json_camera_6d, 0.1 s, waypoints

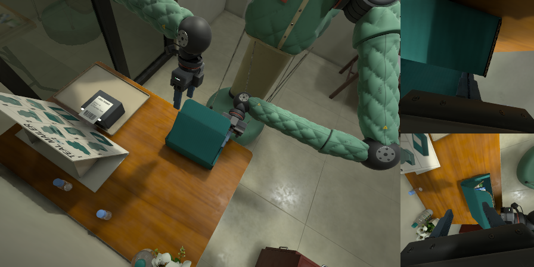R -55 -113 663, -19 65 74, 49 -58 64, 68. L 85 43 801, -47 84 -26, 88 46 -10, 2. Base. Camera 1565, 12 -45 -89
{"right": {"position": [-0.055, -0.113, 0.663], "rotation": [-0.849, -0.487, 0.207, 0.493, -0.585, 0.645], "gripper": 0.068}, "left": {"position": [0.085, 0.043, 0.801], "rotation": [-0.040, 0.274, 0.961, 0.880, 0.465, -0.096], "gripper": 0.002}, "base": [0.000, 0.000, 0.000]}

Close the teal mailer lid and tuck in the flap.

{"right": {"position": [0.009, -0.069, 0.665], "rotation": [-0.867, -0.479, 0.136, 0.450, -0.637, 0.626], "gripper": 0.068}, "left": {"position": [0.085, 0.043, 0.801], "rotation": [-0.039, 0.267, 0.963, 0.879, 0.467, -0.094], "gripper": 0.000}, "base": [0.000, 0.000, 0.000]}
